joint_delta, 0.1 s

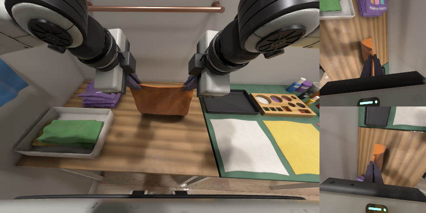R joints 108 39 -83 129 80 -89 1, 438 -96 1041, 54 11 -83, -84 4 -54, 3. L joints 101 37 -76 126 78 -91 -6, 446 80 1041, 52 -16 -84, 84 -4 53, 8. Torso joints 315. Base. Head 0 50. Camera 147 0 1280, 64 0 -77, 0 -100 0

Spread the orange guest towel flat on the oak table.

R507499502485473503484497 L507499503485473508483499 B500500500
